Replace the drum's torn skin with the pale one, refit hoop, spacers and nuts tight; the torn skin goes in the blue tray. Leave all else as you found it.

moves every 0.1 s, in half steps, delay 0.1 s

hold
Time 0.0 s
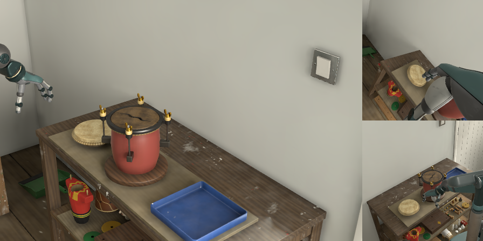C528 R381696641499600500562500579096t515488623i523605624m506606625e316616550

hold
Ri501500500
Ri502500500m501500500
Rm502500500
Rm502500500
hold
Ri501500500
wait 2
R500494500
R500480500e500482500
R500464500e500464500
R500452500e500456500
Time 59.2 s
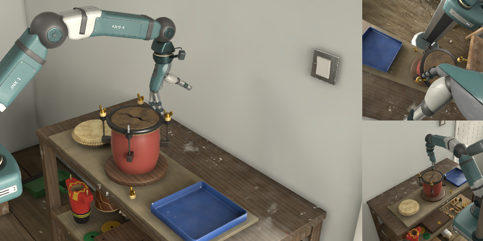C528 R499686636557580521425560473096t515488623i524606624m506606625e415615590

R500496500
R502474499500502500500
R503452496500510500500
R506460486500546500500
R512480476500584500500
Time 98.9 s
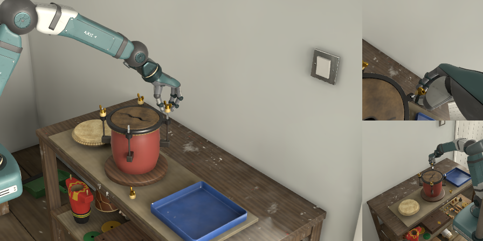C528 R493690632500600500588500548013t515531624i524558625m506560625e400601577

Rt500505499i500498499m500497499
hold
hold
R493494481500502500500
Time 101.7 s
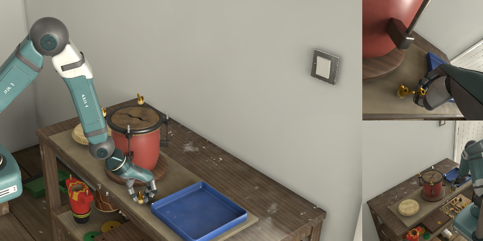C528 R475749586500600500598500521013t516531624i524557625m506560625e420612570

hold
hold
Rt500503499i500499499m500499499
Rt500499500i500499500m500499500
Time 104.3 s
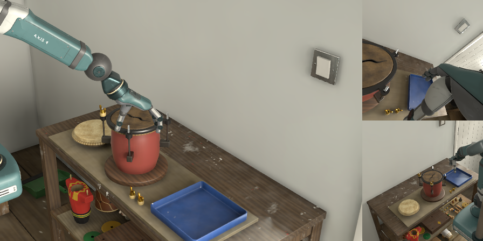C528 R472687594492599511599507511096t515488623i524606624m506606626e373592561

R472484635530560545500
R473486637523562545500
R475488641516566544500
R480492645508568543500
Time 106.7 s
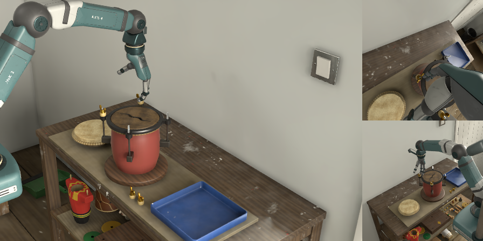C528 R461686662447580529570560461096t515488623i522606624m506606626e403609595

R510500484500388500500i502499501
R509500487500388500500
R512500489500388500500i503499501
R514500493500388500500
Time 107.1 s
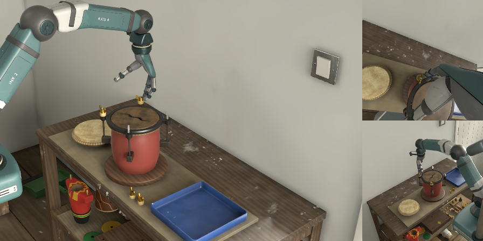C528 R462686657443580480575560526096t515488623i522607624m506606626e407613597

R516500496500388500500
R515500499500388500500i503498500
R514500502500388500500
R513500504500388500500i504499500
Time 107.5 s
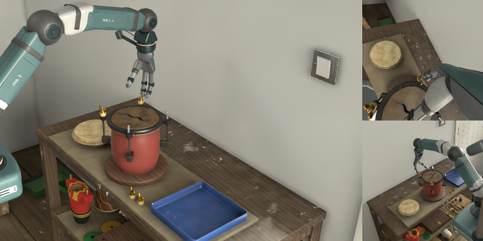C528 R468686654476580445532560573096t515488623i523606624m506606626e410616600

R513500509500388500500
R513500512498386501500i503498501
R509500513498388501500i502496501
R505500515498388501500i501495502
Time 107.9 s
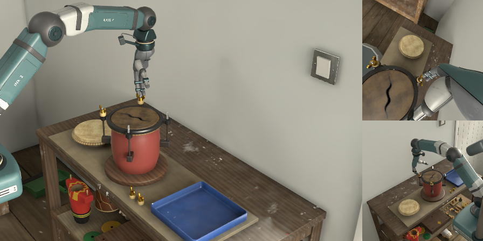C528 R473686656525580446467560573096t515488623i525605624m506606626e410618602

R504498516500388500500i501495501
R501498515500388500500i501495501
R498498514500388500500i501495501
R497498515500388500500i501494502
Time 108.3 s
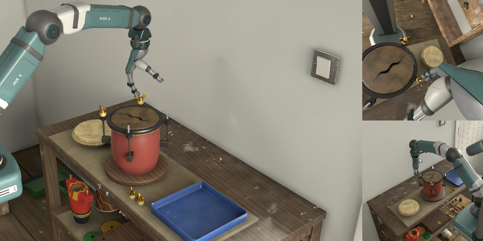C528 R475686661558580482424560524096t515488623i524602625m506606626e408617603

R492498515498388501500i500493502
R491500513498396501500
R496500509500434500500
Ri500494501
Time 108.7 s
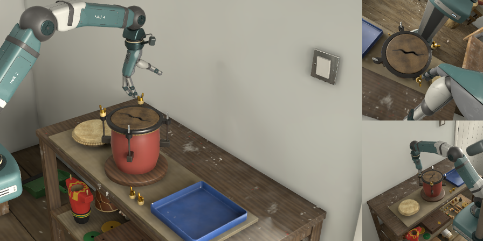C528 R473686666552580529430560461096t515488623i524600626m506606626e405614601

Ri500494501
Ri500494501
hold
Ri500494502
Ri500493502
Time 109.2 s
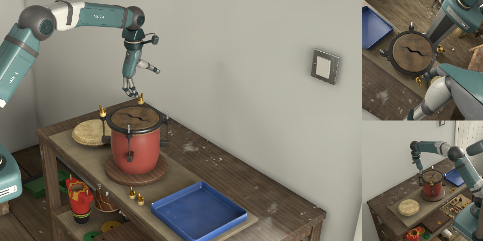C528 R473686667549580534435560454096t515488623i523599626m506606626e404613600

hold
Ri501494501
R505496497500512500500i501495501
R509482491500544500500i501496501
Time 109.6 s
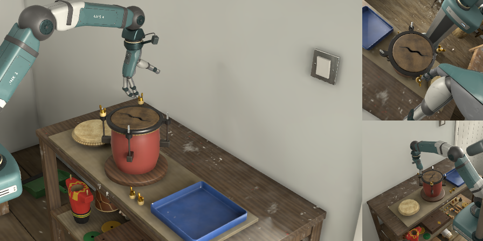C528 R473686667549580534434560455096t515488623i523598627m506606626e405613600

R511472483502578499500i501497500
R511478474502602499500i501501500
R508488471500612500500i500509498
R502496470500614500500i500511498
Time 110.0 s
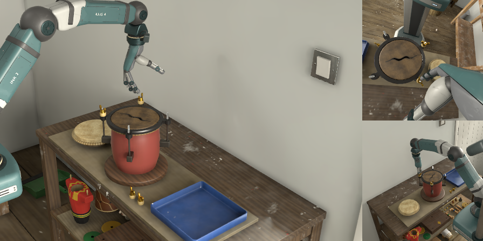C528 R475682661560580499420560501096t515488623i524596627m506606626e405614600

R497500468500614500500
R490500467500614500500
R484500472500614500500
R477500478500614500500i500502499
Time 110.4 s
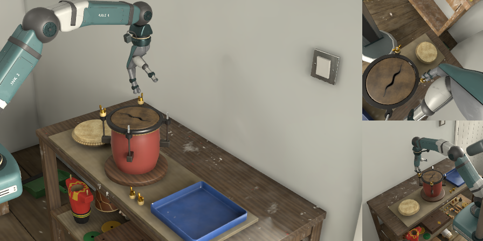C528 R473681652539580454448560561096t515488623i524604625m506606626e407615599

R473500482500614500500
R469498487500614500500
R466500495500616500500
R466500504500616500500
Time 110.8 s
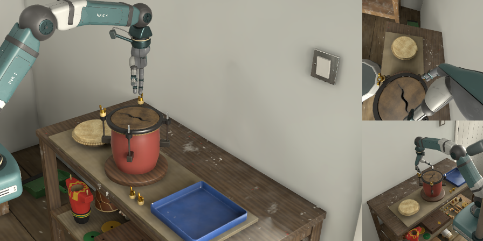C528 R465681649491580441512560579096t515488623i524602626m506606626e406612596

R467500510500614500500
R470498515500614500500
R474500520500614500500
R480500526500614500500
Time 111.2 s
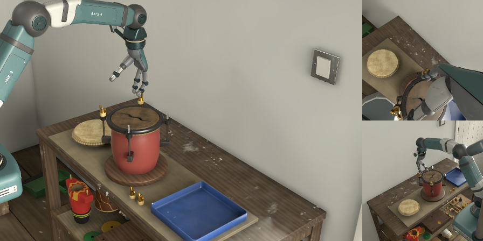C528 R457681652449580468568560542096t515488623i524601626m506606626e403608593

R484500531500614500500
R492500533500614500500
R499500534500614500500
R506500533500616500500
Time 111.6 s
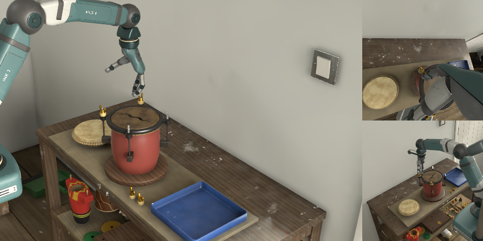C528 R454681661442580518576560476096t515488623i524601626m506606626e400606593

R514500531500616500500
R518500527500614500500
R523502524500614500500
R529504517500614500500
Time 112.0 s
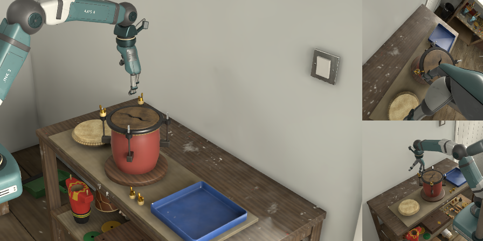C528 R458682669476580555532560427096t515488623i524601626m506606626e399607595

R532510510500612500500
R530522502500604500500
R524526499502584499500
R513518498502546499500
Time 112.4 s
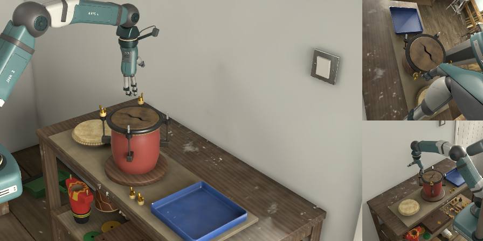C528 R466684671518580557475560424096t515488623i524601626m506606626e401610598

R504504498500514500500
hold
R500500500
R500500500500500500500
R499500498500486500500
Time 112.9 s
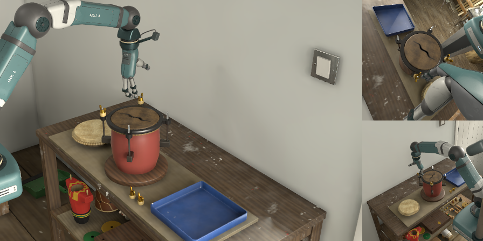C528 R468686670530580552461560431096t515488623i524601626m506606626e402611599

R496500493500446500500
R492500488500408500500
R488498486500392500500
R487498484500390500500i501505499
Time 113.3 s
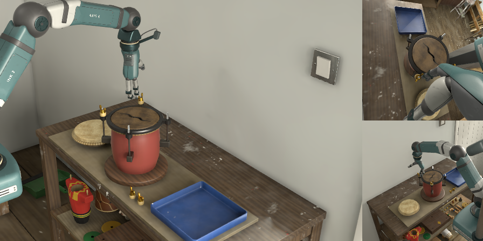C528 R466686669509580560488560421096t515488623i523601626m506606626e402610597

R489500483500390500500i502506498
R493500481500388500500
R497500481500388500500i503505498
R502500481500388500500
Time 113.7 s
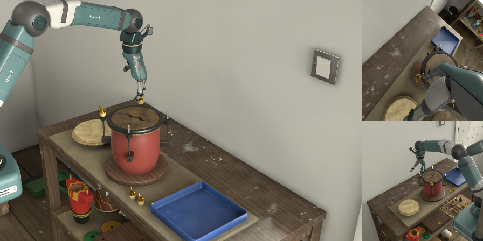C528 R461686665462580547550560438096t515488623i522605624m506606626e402609595

R504500482502388499500
R507500483502388499500i503503499
R511500486500388500500
R514500488500388500500i504502500
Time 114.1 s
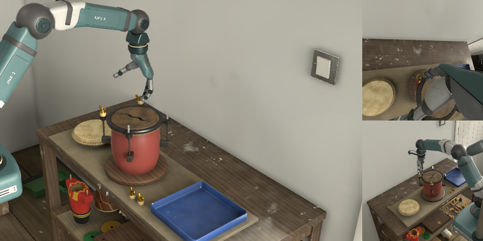C528 R461686659440580503580560496096t515488623i523607624m506606626e405611595

R516502492500386500500
R515500495500386500500i504500500
R516500496500388500500i503499500
R515500499500388500500
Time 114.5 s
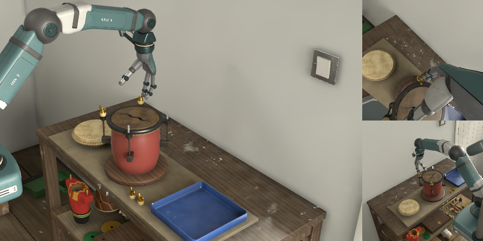C528 R465686655457580457556560556096t515488623i524608624m506606626e409615598

R515500503500388500500i502500500
R514500506500388500500
R513500509500388500500
R513500512500388500500
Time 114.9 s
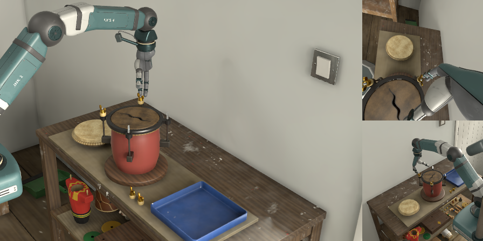C528 R471686654503580440496560580096t515488623i524605624m506606626e410618601

R509500513498386501500
R505500515498388501500
R504498516498388501500
R502498517500388500500
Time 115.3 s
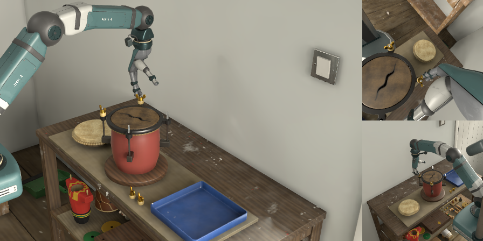C528 R475686658547580462438560551096t515488623i524606624m506606626e409618603

R497500517500388500500
R493498517500388500500i501501500
R492498515500388500500
R492500511500402500500
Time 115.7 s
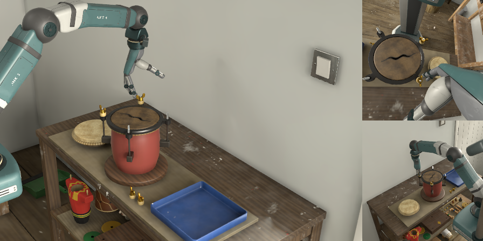C528 R475686664560580509421560488096t515488623i525606624m506606626e406615602

R496500505498444501500
R499500503500482500500
R501500502500496500500i501499500
hold
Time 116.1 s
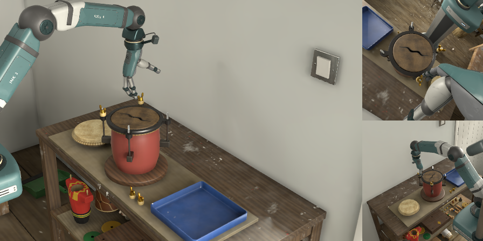C528 R473686667549580534435560454096t515488623i524607624m506606626e405613600

R502500499i500498501
hold
hold
Ri500497501
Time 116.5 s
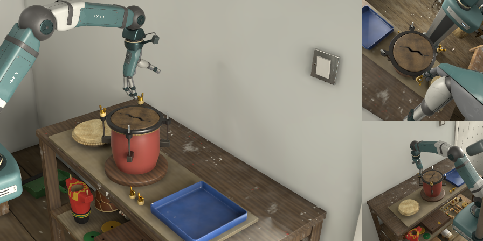C528 R473686667549580535435560454096t515488623i524607624m506606626e405613600

R503496496500512500500
R504482491500546500500
R507474483500578500500
R510480475500598500500
